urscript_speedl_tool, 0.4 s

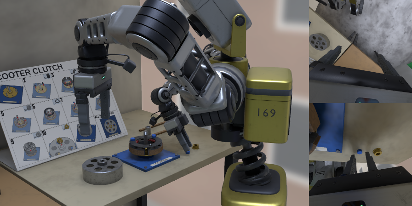R 113 590 1469, 45 88 -13, 27 0 96, 30. L -142 322 964, 0 100 0, -27 0 -96, 110. Base. Camera 618, 0 28 96, 100 1 0

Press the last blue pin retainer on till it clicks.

speedl(in_tool([0.010, 0.000, 0.020, 0.00, 0.00, 0.00]), a=5) # right
rq_move(185) # right
speedl(in_tool([0.000, 0.000, 0.000, 0.00, 0.00, 0.00]), a=5) # left
rq_move(0) # left
set_base([0.000, 0.000, 0.000])
